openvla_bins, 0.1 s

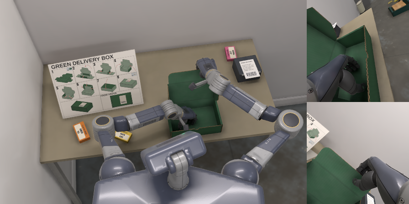R 212 -138 1801, -3 17 99, -27 -95 15, 5, tips 15 34 125, 21 56 125, 4 51 126, -13 54 122, -28 55 109. L 163 115 1956, -4 58 81, -84 43 -34, 51, tips 15 -13 124, 21 -79 125, 4 -81 125, -13 -81 122, -27 -83 109. Base. Camera 2539, -5 -54 -84

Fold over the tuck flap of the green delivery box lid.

129 135 125 146 122 126 2 128 131 127 128 128 128 128 127 128 128 126 128 128 128 128 128 128 128 128 128 128 135 128 128 128 128 128 128 128 128 128 128 128 128 128 128 128 128 128 128
